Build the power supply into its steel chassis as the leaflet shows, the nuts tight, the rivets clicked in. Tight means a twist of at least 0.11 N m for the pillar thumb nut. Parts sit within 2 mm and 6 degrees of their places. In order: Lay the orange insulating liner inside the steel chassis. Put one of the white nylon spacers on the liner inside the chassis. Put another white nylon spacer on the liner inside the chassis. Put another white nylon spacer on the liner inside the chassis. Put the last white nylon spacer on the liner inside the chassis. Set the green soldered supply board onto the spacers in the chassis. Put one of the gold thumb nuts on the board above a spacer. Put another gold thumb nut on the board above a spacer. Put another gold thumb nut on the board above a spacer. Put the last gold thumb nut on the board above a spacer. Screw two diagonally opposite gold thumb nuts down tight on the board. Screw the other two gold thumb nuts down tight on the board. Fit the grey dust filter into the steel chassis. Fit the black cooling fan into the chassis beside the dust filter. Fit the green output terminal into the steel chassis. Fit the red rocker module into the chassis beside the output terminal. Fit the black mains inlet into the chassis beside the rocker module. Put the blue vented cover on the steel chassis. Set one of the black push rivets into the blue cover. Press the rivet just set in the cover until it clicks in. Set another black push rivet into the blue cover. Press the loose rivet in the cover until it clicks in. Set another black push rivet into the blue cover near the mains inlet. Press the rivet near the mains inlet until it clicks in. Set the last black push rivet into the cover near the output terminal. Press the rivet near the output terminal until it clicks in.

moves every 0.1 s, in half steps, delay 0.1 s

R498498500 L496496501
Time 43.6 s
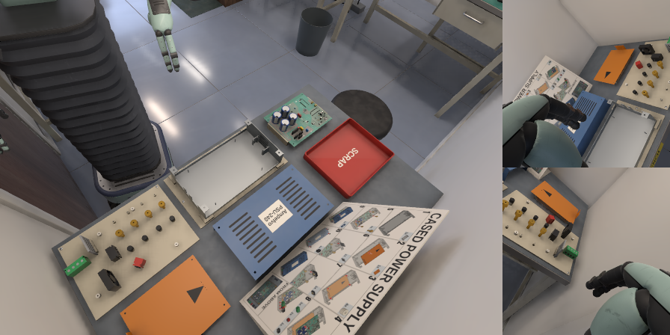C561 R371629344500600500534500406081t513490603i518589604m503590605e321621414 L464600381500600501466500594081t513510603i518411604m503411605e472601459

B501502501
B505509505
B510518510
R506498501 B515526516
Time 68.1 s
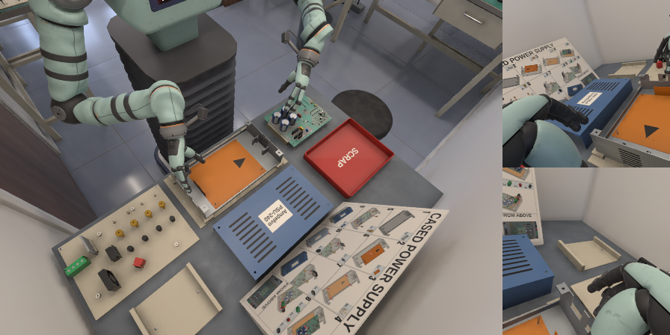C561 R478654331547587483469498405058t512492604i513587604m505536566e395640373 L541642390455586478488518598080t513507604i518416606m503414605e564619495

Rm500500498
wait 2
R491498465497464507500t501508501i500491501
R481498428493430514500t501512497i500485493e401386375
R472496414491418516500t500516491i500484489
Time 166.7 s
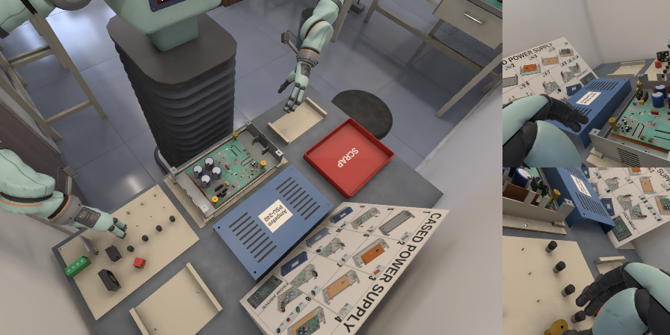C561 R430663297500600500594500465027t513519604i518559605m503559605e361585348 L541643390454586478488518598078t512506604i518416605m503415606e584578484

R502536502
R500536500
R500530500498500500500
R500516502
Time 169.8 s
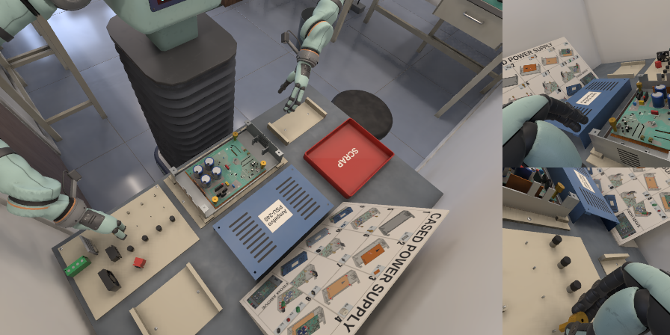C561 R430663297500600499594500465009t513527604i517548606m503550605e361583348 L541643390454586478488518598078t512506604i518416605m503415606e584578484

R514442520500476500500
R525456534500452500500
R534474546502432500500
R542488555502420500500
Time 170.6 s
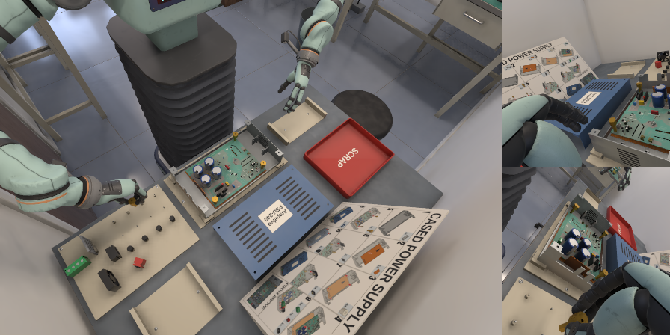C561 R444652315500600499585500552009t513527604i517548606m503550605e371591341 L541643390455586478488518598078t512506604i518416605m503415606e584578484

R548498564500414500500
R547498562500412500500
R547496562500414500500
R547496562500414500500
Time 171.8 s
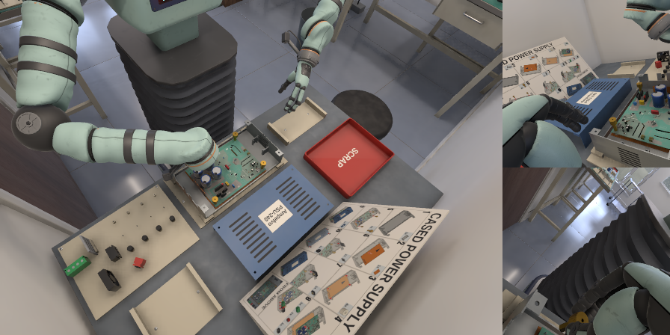C561 R469662346500600500450500587009t512527604i517548606m503550605e413607331 L542643390454586478488518598078t512506604i518416605m503415606e584578484

R498526502
hold
hold
hold
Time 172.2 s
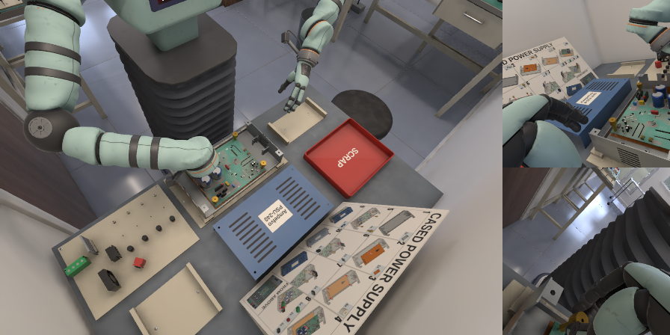C561 R469667346500600500450500587009t512527604i517548606m503550605e413609333 L541643390454586478488518598078t512506604i518416605m503415606e584578484

R498498498504500497500
R496498499505500497500
R496500499505500497500
R496500499507500496500
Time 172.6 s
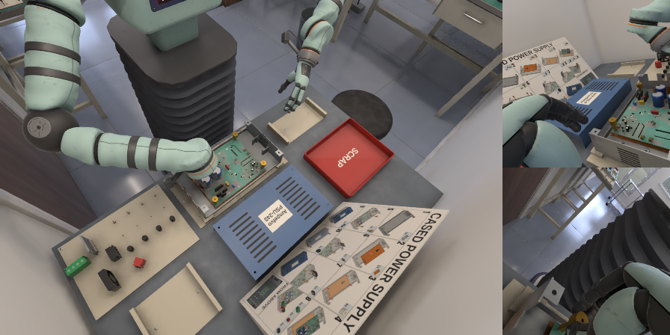C561 R469667345501600503450498587009t512527604i517548606m503550605e412609333 L541643390454586478488518598078t512506604i518416605m503415606e584578484

R498502498
R498504500
R498502502
hold
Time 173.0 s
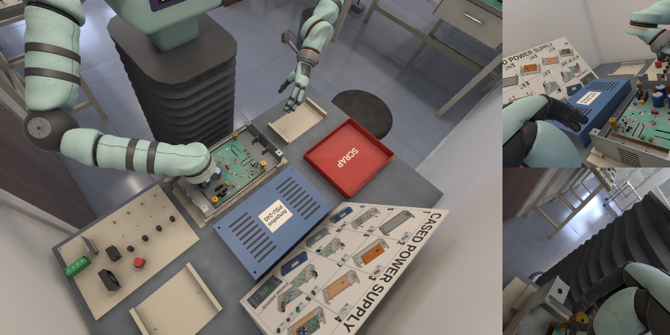C561 R468668345503600506450496587009t512527604i517548606m503550605e412610333 L541643390454586478488518598078t512506604i518416605m503415606e584578484

R498498500
hold
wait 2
R498500502500504500500
R498502502500516500500
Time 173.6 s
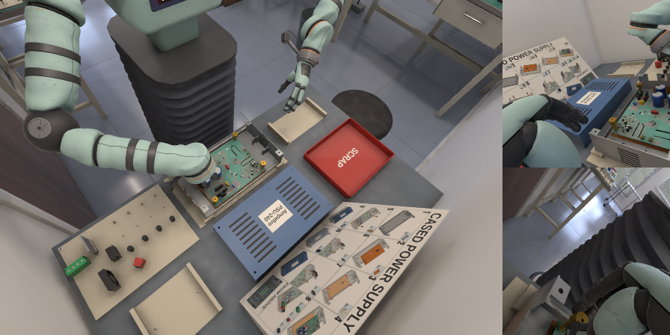C561 R468668345503600506452496587009t512528604i517548606m503550606e412610333 L541643390454586478488518598078t512506604i518416605m503415606e584578484

R499500504500552500500
R497500505500590500500e430522526
R497500505500608500500
R497500507500612500500
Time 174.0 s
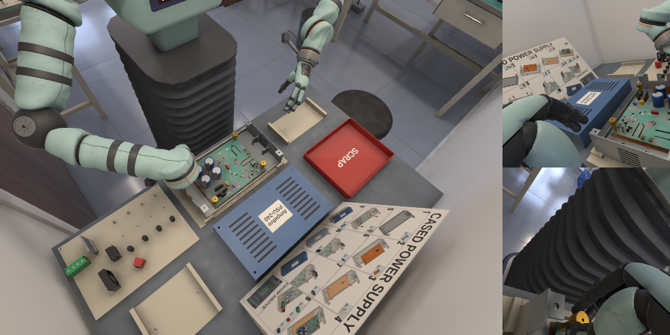C561 R468669346504600503507497600009t512527604i517548606m503550605e399614338 L541643390454586478488518598078t512506604i518416605m503415606e584578484

R499500506500612498500
R501498506500604498500e419520555
R501498504500566498500t503510497m501496498
hold
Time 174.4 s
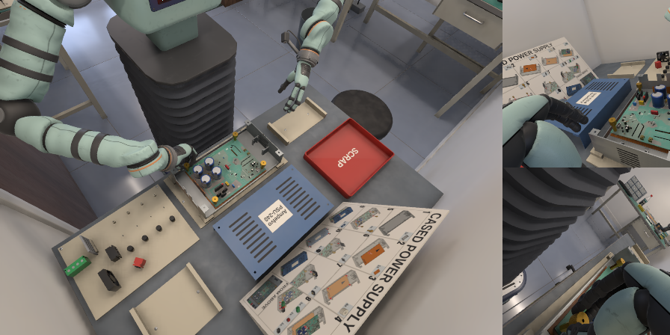C561 R468669346505600499568497574009t511527604i517547605m503550605e385616346 L541643390454586478488518598078t512506604i518416605m503415606e584578484

R500498502500504500500
hold
hold
Rt503509498i500496499 L486484472504502489500t500497500i500504500m500502500
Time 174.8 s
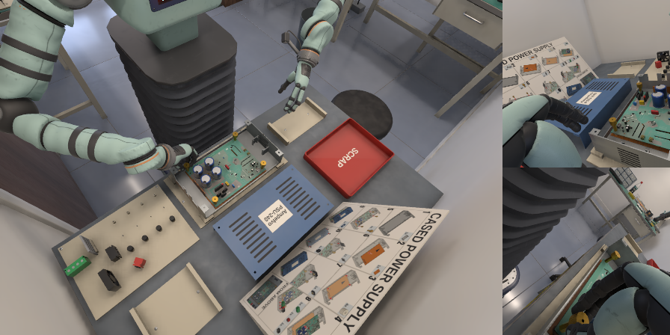C561 R469669346505600499571497570009t512527604i517547605m504550605e383617348 L541643390454586478488518598078t512506604i518416605m503415606e584578484

Rt501503499i500499499m500499499 L474472440508504480500t500491500i500509500m500508500
R498500500502498500500t500499500i500501500m500501500 L467476417511506473500t500488500i500512500m500511500e505492395
R498498500500490500500t500499500i500502500 L463488406512506469500t500488500i500512500m500511500e494492369
R500494498499454506500t500498500i500502500m500502500 L460494402514506467500t500488500i500512500m500512500e480492361
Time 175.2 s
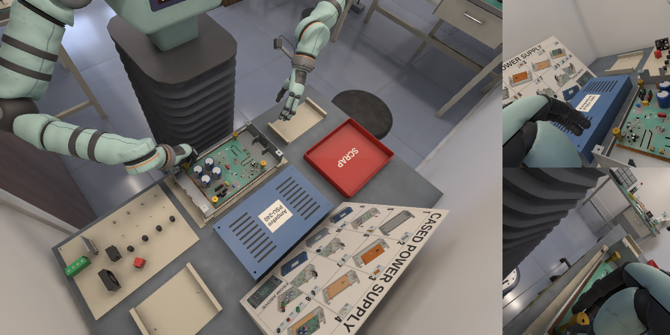C561 R469669346506600499570497571011t511525605i518548605m503551605e383617348 L536639376468594486494513599059t513496605i518426605m503424606e585578470

R502490498498414511500t500498500i500503500m500503500 L460496404513506465500t500487500i500512500m500512500e466488360
R504490497498398509500t500496500i500504500m500504500 L463500408513506465500t500488500i500512500m500512500
R502494498499394504500t500497500 L465508419512506469500t500490500i500510500m500512500
R500494500500394500500t500499500i499503500 L475518446508504480500t500497500i500505500m500506500
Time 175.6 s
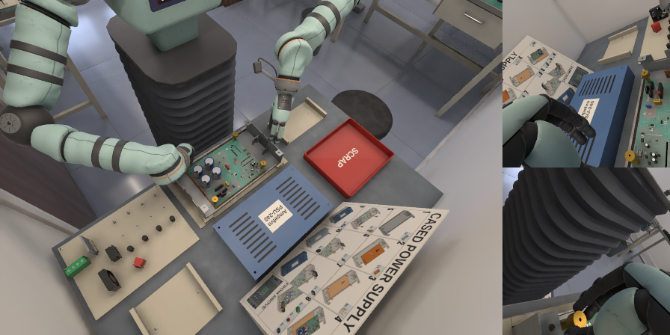C561 R469668346500600500515500599018t511523605i518552606m503554605e396613339 L529640355493600497501503600032t512483605i518440605m504437606e577575439

R498494502500394500500 L486530472502502489500t500497500i500503500m500505500
R501498504498394500500i500502500 L494536489t500500499m500501500
R503500504498402500500t501501500e566494493 L498538498t501495499i500504499m500503499
R502500502498440502500 L500540502t500498500i500501500m500501500
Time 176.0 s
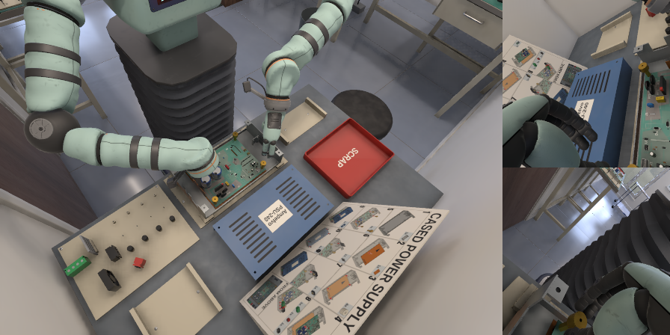C561 R469668346501600500439500579020t511522605i517555606m503555605e413610333 L526648349500600500503500600023t513479604i518444605m504443606e570578428

R500498500498480502500 L500540502500500500500t500498500i500502500m500502500
R498498500500496500500 L498540502t500494499i500504499m500503499
L498542502t500499500i500499500m500500499
L498540502m500499500
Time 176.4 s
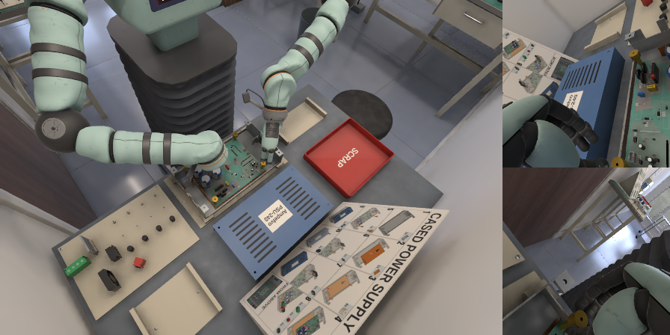C561 R469668345500600500426500567019t512523605i518555606m503555605e418609333 L526657349500600500503500600016t513475604i518448605m504446605e568585428

L500538502
L501538504t500502501
L501534504
L498520502t500501500
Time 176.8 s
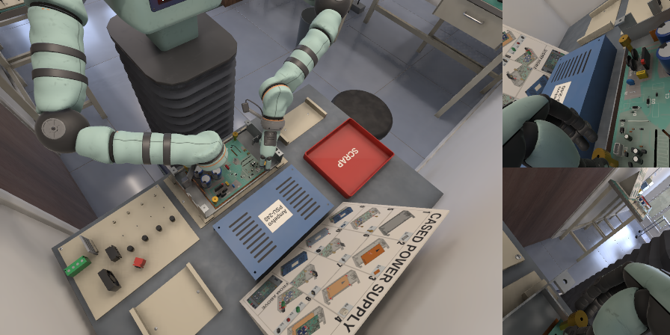C561 R469668345500600500426500567019t512523605i518555606m503555605e418609333 L526667349500600500503500600020t513477605i518445605m504444605e566593428

hold
hold
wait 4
L500496502
Le501492496
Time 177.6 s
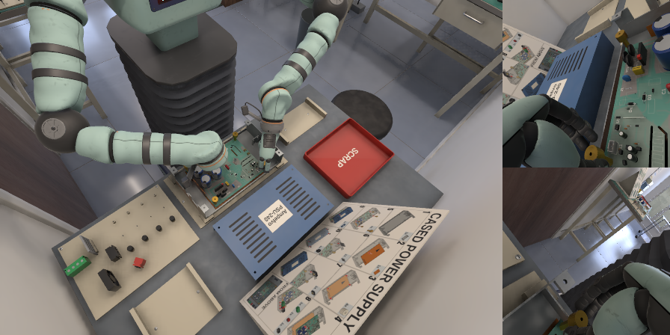C561 R469668345500600500426500567019t512523605i518555606m503555605e418609333 L526668349500600500503500600020t513477604i518445605m504444605e565594428

hold
hold
hold
R500494502t500505500i500494500m500495500 L501496504t500496500i500504500m500505500
R501494504498502500500 L503496504
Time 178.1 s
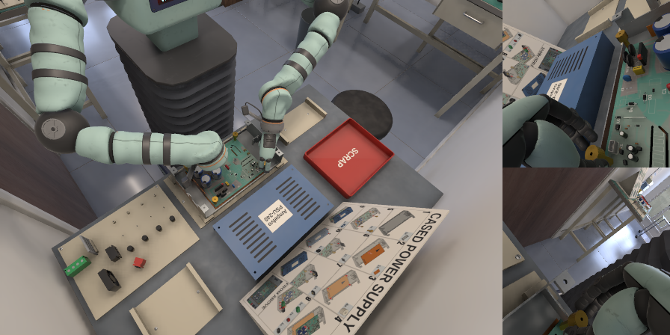C561 R469668345500600500426500567019t512523605i518555606m503555605e418609332 L526668349500600500503500600020t513477604i518445605m504444605e566593428

Rt500505500i500494500m500495500 L503496504500502500500t500496500i500505500m500505500
R498496502500502500500i500498500m500494500 Lt500496500i500505500m500505500
R498496502500502500500t500500499m500494500 L498498502500502500500t500501500i500503500m500505500
R500498502500506500500t500503499i500496499m500499499 L498498502500506500500i500499500m500503500
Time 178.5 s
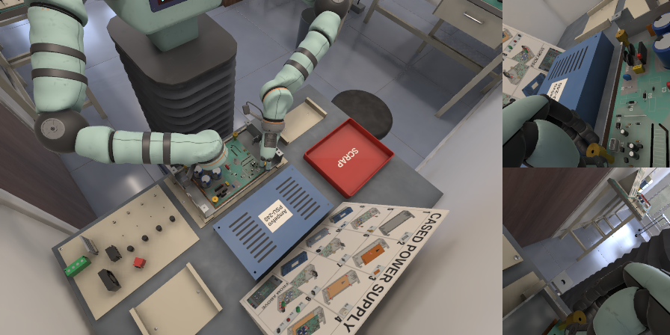C561 R469668345500600500427500568012t512526605i518551606m503550606e418609332 L527668349500600500504500600012t513474605i518449606m504450606e566593428

R500498502500526500500t501508498i500493498m500499499 L498498502500526500500t500495499i500503499m500501499
R500498502500548500500t501513497i499490497m500498498 L499500504500548500500t501490497i499506498m500502498
R500496502500558500500i499492497 L497498505500558502500t500493498i500505498
R498496502500556500500t501511497 L497496505500556502500t500493498i500505498e478424451
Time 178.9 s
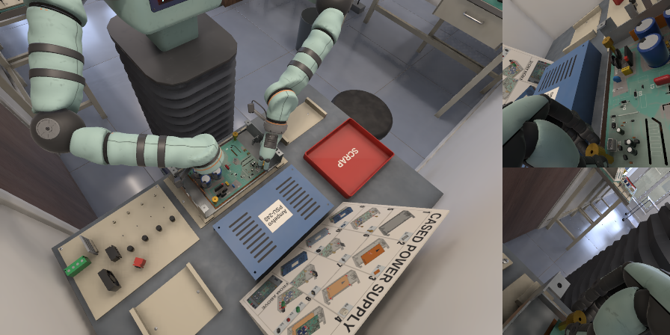C561 R469668345500600500442500581009t512527605i518550606m503549606e415610333 L527668349500600500523500597010t513473604i518450605m503451605e566588426

R498498502500548500500i499491497 L500496500500546498500t500492498i500505498m501504498
R499496504500540500500 L502494500497540496500t501492498
R501496504500538500500 L501496504498540500500t500490497i499505498
R501498504500538500500t503512496m501496498 L501496504500538502500t500488496i499506498
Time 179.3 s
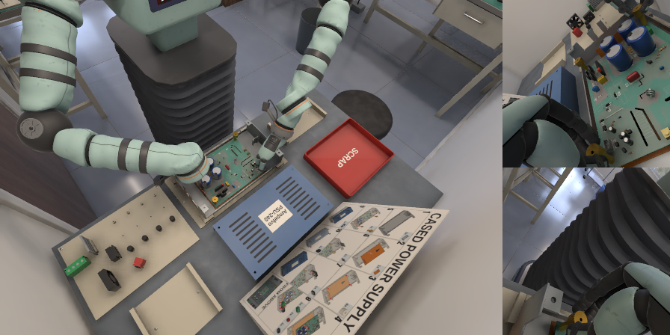C561 R469668346500600500480500598009t511528605i518549606m503549605e406611335 L527668349501600500560499580009t514473604i518451605m504452605e565586424

R500496502500538500500e472512514 L501496504500538500500t500487496i499507498
R498496502500546500500t503513496i500491497 L501496504500546500500t499487496m500504499
R499498504500574498500t502510497i500492497m500497499 L501498504500576498500t499488496
R499498504500596498500 L501498504500598498500
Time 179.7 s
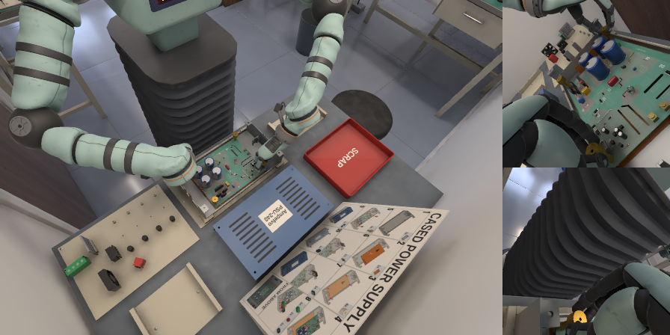C561 R469668346499600500508500600009t512528605i518549606m504549605e401613337 L527668349500600501580500560009t514472604i518450605m504451605e563593425

R498496502500582500500t502512496i499492497 L499498504500582500500t498489496i499509496
R498496502500558500500t503514496i499491497m500496498 L498498502500558500500
R501498504500546500500t503514495i499490496m500495497 L500498502500548498500
R501498504500544500500e470510524 L502496502500544498500
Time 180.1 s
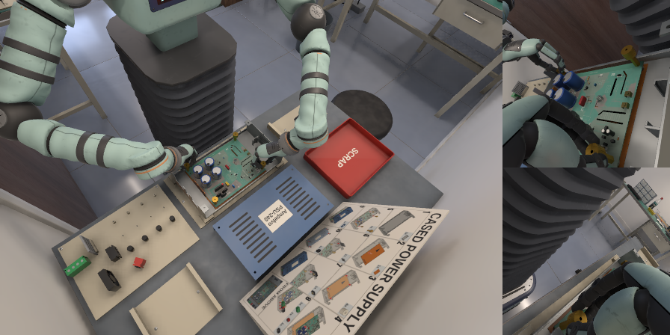C561 R469668346499600500566500575008t512528604i519549606m503549605e386615344 L527668349499600500600501500009t514472604i517451605m503451605e545598413

R501496504500542500500 L501498504500536498500e377488439
R500496502500526498500t503514495m501496498 L498498509502520498500e401488457
R500496502500510498500
R501496504 Li500507498
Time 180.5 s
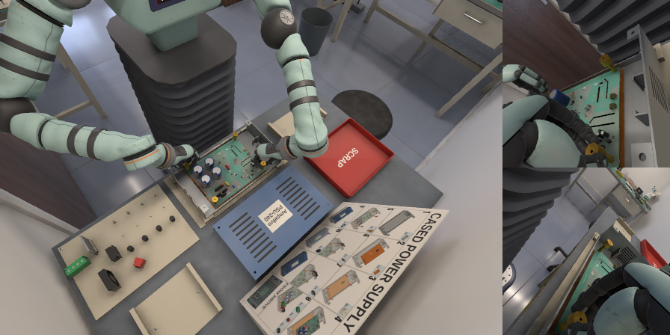C561 R469668346500600501582499557008t512528604i519549605m503549605e382616348 L527668349499600500598501479009t514473604i517452604m503451605e528596404

Rt503510498i498493498m500497499
hold
Rt503510497
Rt502506498i500496498m500498499 Lt499493498i500504499m500502499
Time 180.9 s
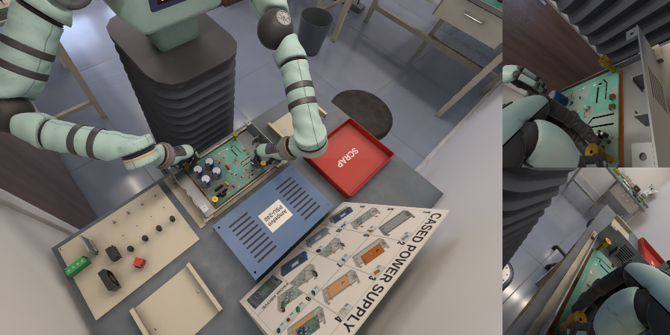C561 R469668346500600500583500556009t512528605i518549606m503549605e381616348 L527668349500600500598500479009t513473604i518451605m503451605e528596404

R500498502498498500500t500500499i501499500m501500500 L501496504t500499500i500501500m500501500e533506514
R500496502498488500500t500499500i501500500m500501500 L501496504500488500500t500501500i500499500m500499500e579516535
R500494502500468500500t500498500i500501500m500502500 L501496504500468500500t500502500i500499500m500498500
R500494502500454502500t500498500i500502499m500502499 L501492504498454500500t500502500i500498500m500497500
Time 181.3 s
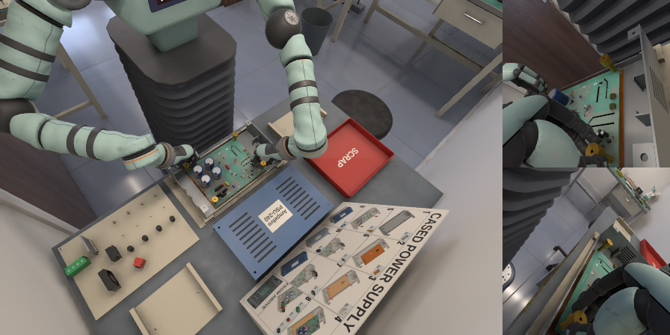C561 R469668346500600500580500560011t512527604i519550606m503550605e382616347 L527668349500600501598500483011t513474604i518450605m503451605e536598408

R498494502500450502500t500497500m500503500 L499492504498448500500t500503500i500497500m500497500
R498494502500446500500t500496500i500504500m500504500 L499492504498444502500t500501500
R500494502500424500500t500498500i500504500 L500494502498422500500i499498499
R500496502500400500500 L500496502500398500500i500498500m500497500e569482559
